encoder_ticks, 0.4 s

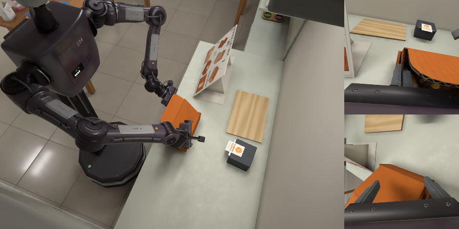R joints 84 11 -119 56 -26 28 -45, 620 45 949, 9 59 -80, 31 -78 -55, 104. L joints 64 48 -130 104 45 -54 -95, 520 205 914, 87 3 -50, 7 -100 6, 2. Torso joints 855. Base. Camera 755 -470 1996, -21 47 -86, 92 40 -1
2999,2174,692,2688,1757,2361,1535,104,2778,2596,569,3234,2560,1429,965,2,855,0,0,2048

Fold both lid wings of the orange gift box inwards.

2895,2031,659,2437,1797,2504,1501,104,2778,2597,573,3233,2551,1430,971,0,855,0,0,2048
